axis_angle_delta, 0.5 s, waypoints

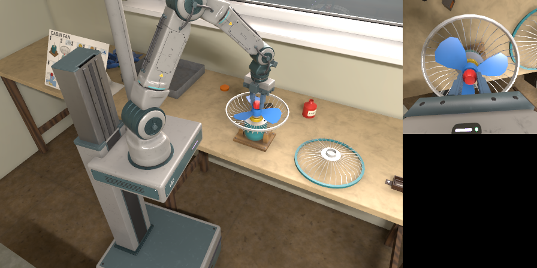R 348 362 956, -1 0 -100, 96 -28 0, 31. Base. Camera 583 -695 1753, -31 68 -66, 92 38 -5

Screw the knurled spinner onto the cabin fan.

position: 0.2 0.1 0.1; rotation: -0.01 -0.01 -1.00 62.0; gripper: 0.0
base: 0.0 0.0 0.0
